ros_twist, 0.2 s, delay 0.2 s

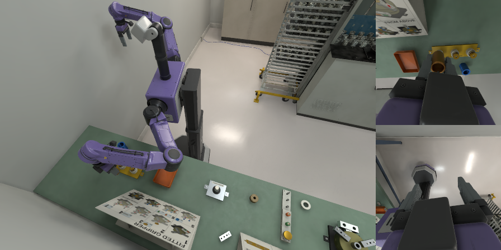R 451 -375 389, 0 0 -100, 0 -100 0, 94. L 210 555 223, 0 0 -100, 91 -42 0, 34. Base. Camera -272 780 1021, 16 -56 -81, -98 -18 -7

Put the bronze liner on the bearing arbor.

right_twist: {linear: {x: 0.006, y: 0.004, z: -0.001}, angular: {x: 0.00, y: 0.00, z: 0.00}}
right_gripper: {position: 0.094}
left_twist: {linear: {x: -0.004, y: 0.004, z: 0.001}, angular: {x: 0.00, y: 0.00, z: 0.00}}
left_gripper: {position: 0.023}
cmd_vel: {linear: {x: -0.080, y: -0.003}, angular: {z: 0.39}}
